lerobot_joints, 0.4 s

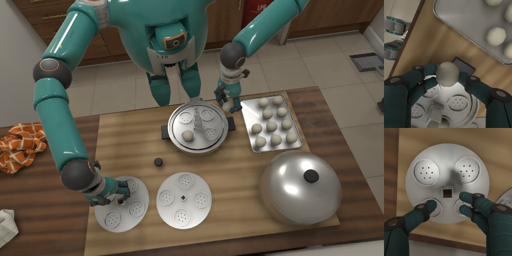R joints 100 50 -92 44 107 -80 -84, 643 -322 82, 0 0 -100, -13 99 0, 35, tips 0 -26 145, 12 26 147, -12 25 146. L joints 116 59 -100 111 -78 70 91, 442 132 116, 1 0 -100, 94 34 1, 31, tips 0 24 145, 12 -25 147, -12 -23 146. Torso joints 455. Base. Camera 887 -83 805, -50 8 -86, 27 96 -7
{"right_j1.pos": 100.0, "right_j2.pos": 49.5, "right_j3.pos": -92.5, "right_j4.pos": 43.5, "right_j5.pos": 107.3, "right_j6.pos": -80.0, "right_j7.pos": -84.4, "right_grip.pos": 28, "right_thumb_x.pos": 0.0, "right_thumb_y.pos": -26.4, "right_thumb_z.pos": 145.1, "right_index_x.pos": 11.5, "right_index_y.pos": 25.6, "right_index_z.pos": 147.0, "right_middle_x.pos": -11.5, "right_middle_y.pos": 25.3, "right_middle_z.pos": 146.3, "left_j1.pos": 116.2, "left_j2.pos": 59.2, "left_j3.pos": -99.6, "left_j4.pos": 110.9, "left_j5.pos": -77.8, "left_j6.pos": 69.6, "left_j7.pos": 91.2, "left_grip.pos": 24, "left_thumb_x.pos": 0.0, "left_thumb_y.pos": 24.1, "left_thumb_z.pos": 145.3, "left_index_x.pos": 11.5, "left_index_y.pos": -24.6, "left_index_z.pos": 146.5, "left_middle_x.pos": -11.5, "left_middle_y.pos": -23.0, "left_middle_z.pos": 146.5, "t1.pos": 455.3, "forward.pos": 0.0, "left.pos": 0.0, "turn_left.pos": 0.0}

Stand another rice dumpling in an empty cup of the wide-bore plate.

{"right_j1.pos": 100.3, "right_j2.pos": 49.9, "right_j3.pos": -92.5, "right_j4.pos": 44.1, "right_j5.pos": 107.2, "right_j6.pos": -79.9, "right_j7.pos": -84.1, "right_grip.pos": 27, "right_thumb_x.pos": 0.0, "right_thumb_y.pos": -26.5, "right_thumb_z.pos": 145.1, "right_index_x.pos": 11.5, "right_index_y.pos": 25.5, "right_index_z.pos": 147.0, "right_middle_x.pos": -11.5, "right_middle_y.pos": 25.6, "right_middle_z.pos": 146.2, "left_j1.pos": 119.4, "left_j2.pos": 49.0, "left_j3.pos": -98.5, "left_j4.pos": 108.7, "left_j5.pos": -75.7, "left_j6.pos": 69.2, "left_j7.pos": 99.3, "left_grip.pos": 13, "left_thumb_x.pos": 0.0, "left_thumb_y.pos": 20.2, "left_thumb_z.pos": 143.8, "left_index_x.pos": 11.5, "left_index_y.pos": -21.9, "left_index_z.pos": 146.0, "left_middle_x.pos": -11.5, "left_middle_y.pos": -20.9, "left_middle_z.pos": 146.0, "t1.pos": 454.7, "forward.pos": 0.0, "left.pos": 0.0, "turn_left.pos": 0.0}
